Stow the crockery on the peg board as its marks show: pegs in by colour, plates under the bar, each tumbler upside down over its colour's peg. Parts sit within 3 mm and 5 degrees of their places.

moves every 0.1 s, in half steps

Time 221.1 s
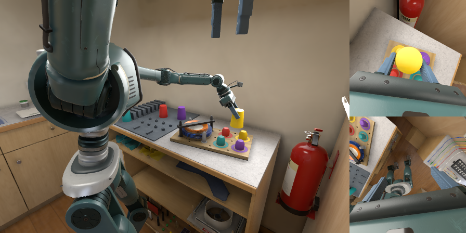C521 R528494355501600500520500402110e491462295 L582586463552582477459500409059e484539501

B530471523
B526474519
B522478516
B517483513
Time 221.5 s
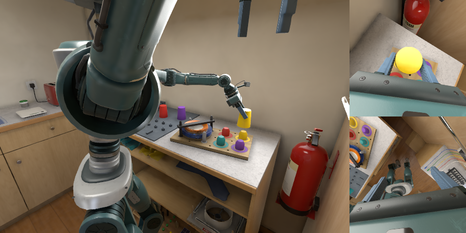C521 R546494352501600500526500404110e510462290 L593586463554582480466500406059e491539495

B512488510
B507492506
hold
hold
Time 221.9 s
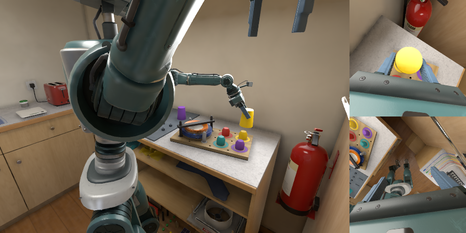C521 R551494351501600500528500404110e516462289 L595586463554582482468500405059e493539493

hold
hold
hold
hold
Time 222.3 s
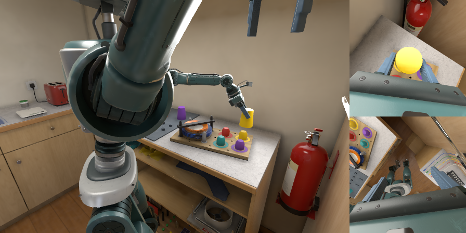C521 R550494352501600500528500404110e516462289 L595586463554582481468500405059e493539493

hold
L497508503
L496516504
L494526506
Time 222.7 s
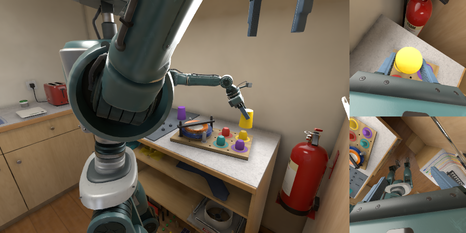C521 R550494352501600500528500404110e516462289 L595587464554582481468500405059e493540493

L496532507
L497528506500498500500
L497520503
L499510501
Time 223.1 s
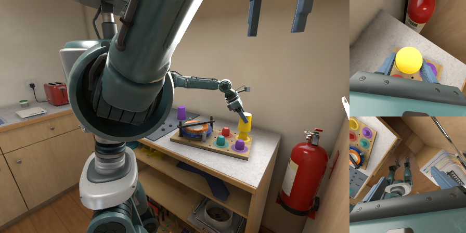C521 R550494352501600500528500404110e516462289 L594593465554582482468500405059e492542493

hold
hold
hold
L501504499
L501512499
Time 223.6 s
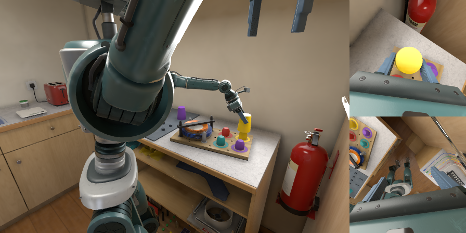C521 R550494352501600500528500404110e516462289 L594594465554582482468500405059e492542493

L501526499
L500536500
L500542500
L500540500
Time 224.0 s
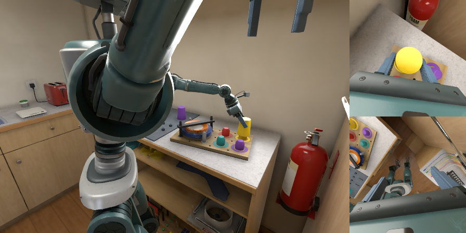C521 R550494352501600500528500404110e516462289 L594601465554582482468500405059e492545491

L500534500
L501524501
L500516500
L500508500
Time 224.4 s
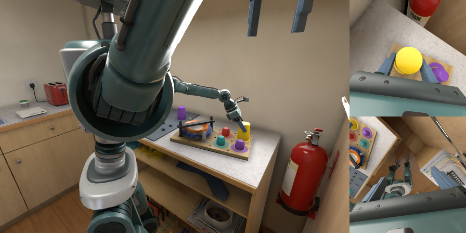C521 R550494352501600500528500404110e516462289 L594606465554582482468500405059e492548490

hold
L500502500
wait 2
L500502500500500500517
hold
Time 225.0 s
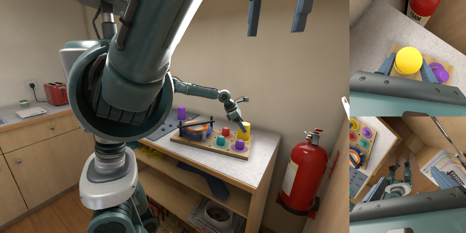C521 R550494351501600500528500404110e516462289 L594607465554582482468500405060e492548490

hold
hold
hold
hold
L500494500
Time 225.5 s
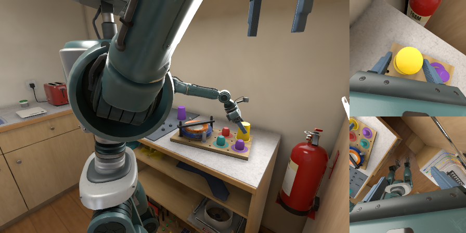C521 R550494352501600500528500404110e516462289 L594607465554582482468500405076e492548490

L500486500
L500470500
L500452500
L493444507500498500500e494470520
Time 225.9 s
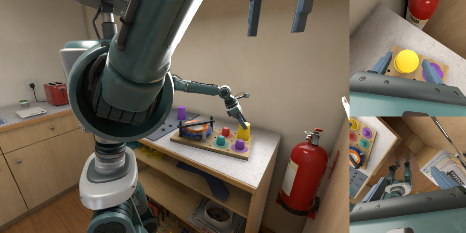C521 R550494352501600500528500404110e516462289 L594599465554582482469500405076e492546491

L478442518500496503500
L461456532498492507500
L442472547498488510500
L427490559498486510500
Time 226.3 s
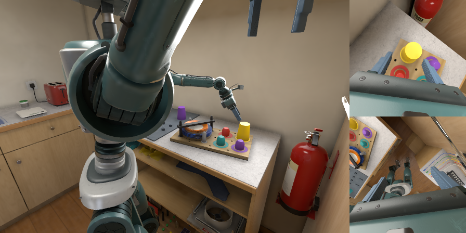C521 R550494351501600500528500404110e516462289 L584591473551585485475498403076e486540498

L418498568498484513500
L415504570498482513500
L414504572498482513500
L412504570497482514500
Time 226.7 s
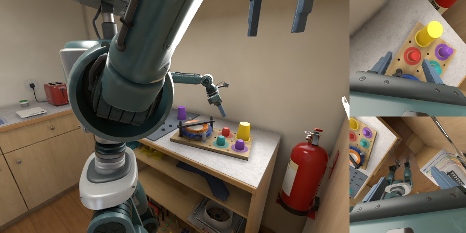C521 R550494352501600500528500404110e516462289 L566591488545589491489495401076e470537506

L412504570498482516500e430470525
L414504572500484514500
L414502572498484513500
L412504570497482514500
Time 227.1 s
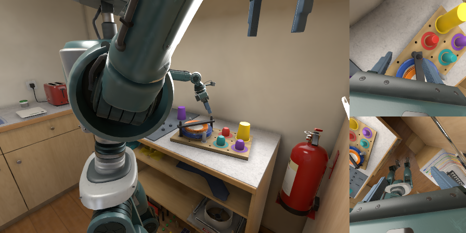C521 R550494352501600500528500404110e516462289 L548592503537593495502494400076e455532511

L412504570497482514500
L412504570498482513500
L412504570500482514500
L412502570500482514500
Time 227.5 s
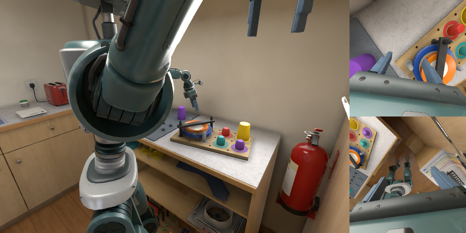C521 R550494352501600500528500404110e516462289 L529593518528596498516494401076e442527512

L412504570497482514500
L412504570497482514500
L412502570500482514500
L412502570500482514500
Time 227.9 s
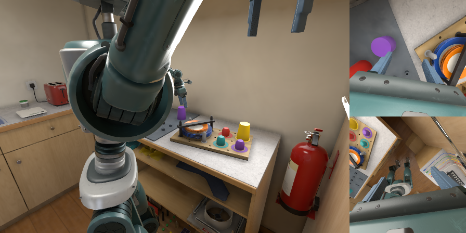C521 R550494352501600500528500404110e516462289 L513593531520598500528494404076e431522511

L411502569498482513500
L411504569497482514500
L412502570498482513500
L414504569500482514500
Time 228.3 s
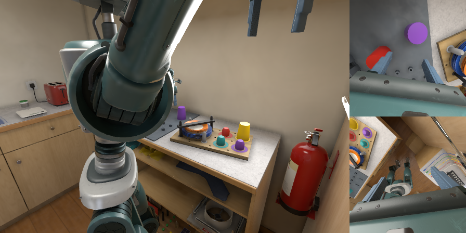C521 R550494352501600500528500404110e516462289 L494593546511599500541496409076e425518510

L414504566500482514500
L424508559498486513500
L438510548498488510500
L460514533500492506500
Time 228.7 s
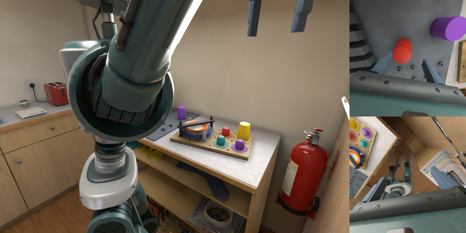C521 R550493352501600500528500404110e516462289 L477595559501600500552499414076e424517510

L478512518500496503500
L490510507500498503500
hold
hold
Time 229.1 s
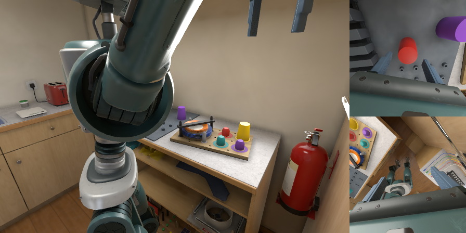C521 R550494352501600500528500404110e516462289 L475597561500600500553500415076e425518510

hold
L501506501
L501514501
L501526501
L501536501
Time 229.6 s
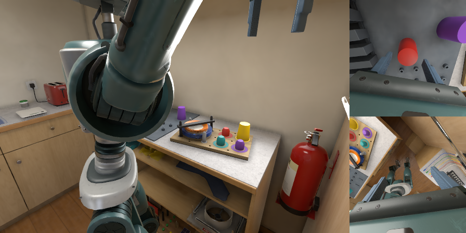C521 R550494352501600500528500404110e516462289 L475599561500600500553500415076e426519510

L501544501
L501546501
L500538500
L500524500
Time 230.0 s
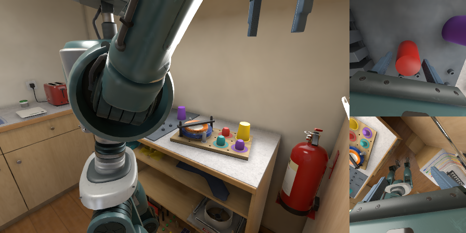C521 R550494352501600500528500404110e516462289 L475609561500600500553500415076e429522511

L500510500
hold
L500500500
hold
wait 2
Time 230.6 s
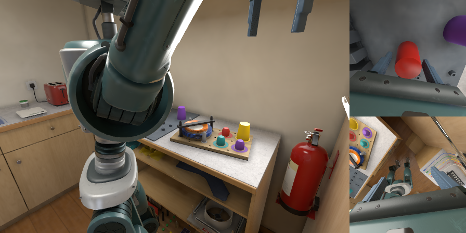C521 R550494352501600500528500404110e516462289 L475610561500600500553500415076e430523511

L500500500500500500496
hold
L500500500500500500496
hold
